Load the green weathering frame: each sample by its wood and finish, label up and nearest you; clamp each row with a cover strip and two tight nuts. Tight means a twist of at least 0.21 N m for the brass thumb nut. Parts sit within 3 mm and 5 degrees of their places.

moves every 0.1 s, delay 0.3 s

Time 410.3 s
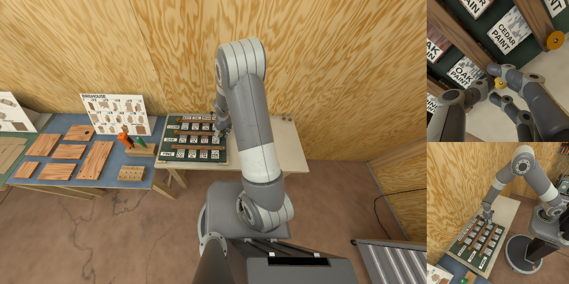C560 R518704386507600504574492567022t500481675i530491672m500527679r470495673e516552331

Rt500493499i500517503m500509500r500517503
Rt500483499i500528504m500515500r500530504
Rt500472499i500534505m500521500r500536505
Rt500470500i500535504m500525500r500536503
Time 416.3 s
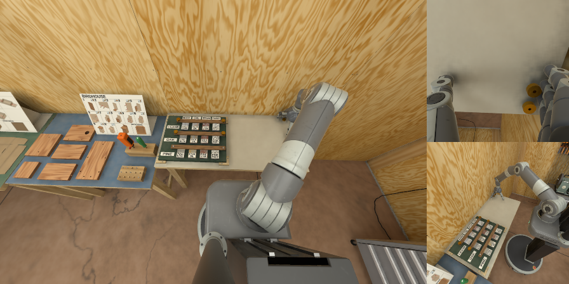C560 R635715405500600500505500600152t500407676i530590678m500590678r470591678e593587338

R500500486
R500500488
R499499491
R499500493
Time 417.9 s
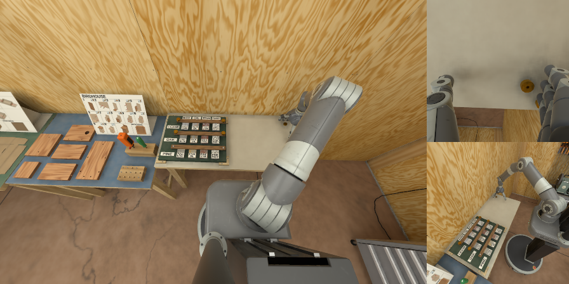C560 R635710399500600500505500600152t500407676i530590678m500590678r470591678e593579334

hold
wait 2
R500497500500497500500t500509500i500491500m500492500r500492500
R500495501500493500500t500512500i500488500m500488500r500488500
R501494503500489500500t500511500i500488500r500489500
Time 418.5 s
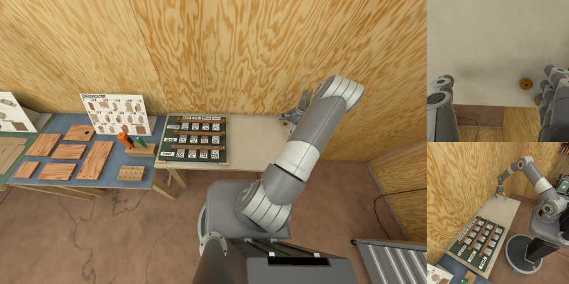C560 R635710398500600500505500600152t500407676i530590678m500590678r470591678e593578334

R502495505500486500500t500509499i500489499m500490499r500489499
R502497507500483500500t500507500i500489500m500490500r500489500
R501498507500480500500t500507500i500488500m500489500r500489500
R502499507500477500500t500507500i500488500m500489500r500488500
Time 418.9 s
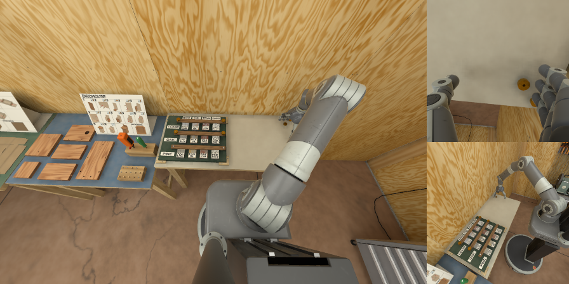C560 R635707400500600500489500599134t500420676i530576678m500577679r470577678e594578333

R502500508500475500500t500507499i500488500m500489500r500488500
R502500508500474500500t500508499i500488500m500489500r500489500
R502500507500473500500t500508499i500488500m500489500r500488500
R503500507500473500500t500509500i500488500m500489500r500488500
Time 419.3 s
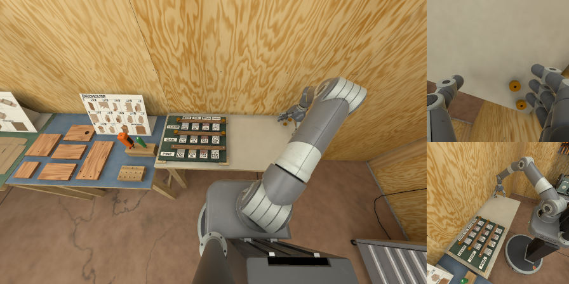C560 R636707403500600500460500592115t500427677i530563678m500565678r470564678e596581333

R502500508500473500500t500510500i500488500m500489500r500488500
R502500509501473500500t500511500i500488500m500488500r500488500
R502500507500473500500t500511500i500488500m500488500r500488500
R502500507500473500500t500511500i500488500m500488500r500488500
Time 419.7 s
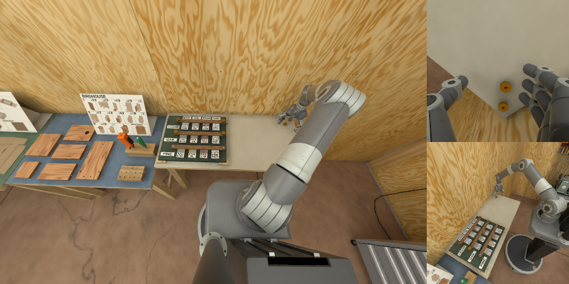C560 R637707406500600500426500567093t500436676i530549678m500552678r470550678e599584333

R502500508500474500500t500511500i500488500m500488500r500488500
R501500508500476500500t500512500i500495500m500488500r500495500
R502500508501479500500t500512500i500495500m500494500r500495500
R502500508501482500500t500512500m500495500r500496500
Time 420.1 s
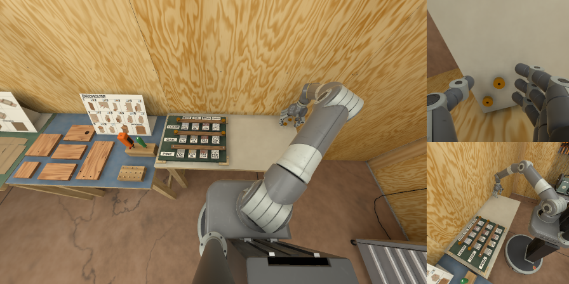C560 R638707409500600500405500531067t500448676i530535678m500538679r470536678e600589333

R502500507500485500500t500512500
R502499506500488500500t500502500m500497500
R501500504500492500500t500509498i500495499m500494499r500494499
R500500501500496500500t500505500i500501500m500500499r500499500
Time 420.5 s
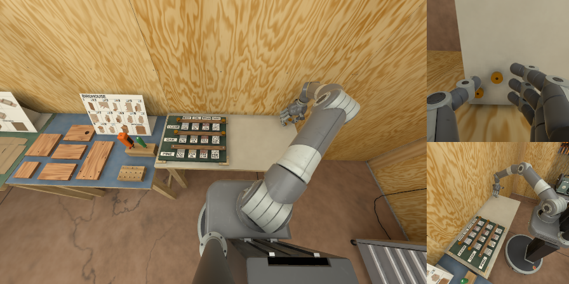C560 R639707413500600500400500501045t500461676i530528678m500529678r470529678e601592334

Rt500510498i500496499m500497499r500496499
Rt500501500i500502500m500503500r500503500
Rt500500501
R500501500t500499501
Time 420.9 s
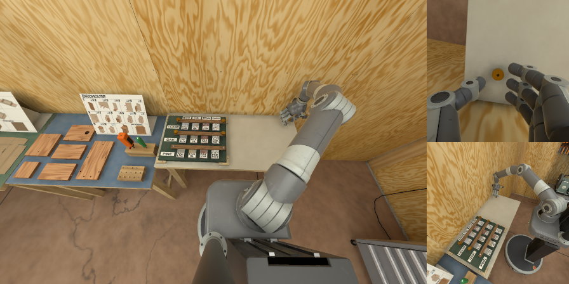C560 R639707414500600500401500490033t500469675i530527678m500526678r470526678e601594334

R500504500
R500508500
R500512500
R500514500
